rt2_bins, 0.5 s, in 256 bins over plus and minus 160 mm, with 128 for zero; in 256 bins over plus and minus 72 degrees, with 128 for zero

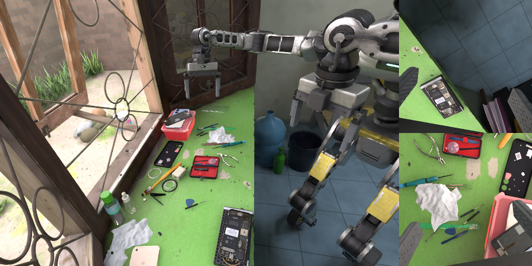R 419 -481 221, 22 22 -95, 92 -38 12, 110. L 403 -23 284, 0 0 -100, 0 100 0, 110. Camera 807 162 586, -39 -71 -59, -83 54 -10

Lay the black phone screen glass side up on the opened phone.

0 151 64 83 127 144 48 0 128 128 128 128 128 128 0
